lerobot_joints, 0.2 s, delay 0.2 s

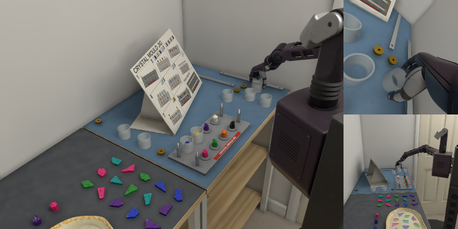R joints 101 49 -123 74 93 -33 19, 624 -291 35, 0 0 -100, 99 17 0, 39, tips 12 4 104, 12 74 105, 5 37 62, -8 34 55, -18 33 50. Torso joints 613. Base. Camera -375 555 759, 76 -32 -57, -42 -90 -6
{"j1.pos": 101.4, "j2.pos": 48.9, "j3.pos": -123.2, "j4.pos": 74.5, "j5.pos": 92.6, "j6.pos": -33.0, "j7.pos": 18.6, "grip.pos": 48, "thumb_x.pos": 12.4, "thumb_y.pos": 3.9, "thumb_z.pos": 104.2, "index_x.pos": 12.2, "index_y.pos": 74.0, "index_z.pos": 105.4, "middle_x.pos": 5.4, "middle_y.pos": 36.9, "middle_z.pos": 62.1, "ring_x.pos": -8.2, "ring_y.pos": 33.9, "ring_z.pos": 55.4, "little_x.pos": -18.0, "little_y.pos": 32.5, "little_z.pos": 49.9, "t1.pos": 613.3, "forward.pos": 0.0, "left.pos": 0.0, "turn_left.pos": 0.0}

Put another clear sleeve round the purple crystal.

{"j1.pos": 101.3, "j2.pos": 48.8, "j3.pos": -123.2, "j4.pos": 74.4, "j5.pos": 92.6, "j6.pos": -32.9, "j7.pos": 18.6, "grip.pos": 39, "thumb_x.pos": 12.4, "thumb_y.pos": 9.9, "thumb_z.pos": 104.2, "index_x.pos": 12.2, "index_y.pos": 70.0, "index_z.pos": 105.4, "middle_x.pos": 5.4, "middle_y.pos": 36.9, "middle_z.pos": 62.2, "ring_x.pos": -8.3, "ring_y.pos": 33.4, "ring_z.pos": 55.5, "little_x.pos": -17.4, "little_y.pos": 32.5, "little_z.pos": 49.0, "t1.pos": 613.3, "forward.pos": 0.0, "left.pos": 0.0, "turn_left.pos": 0.0}
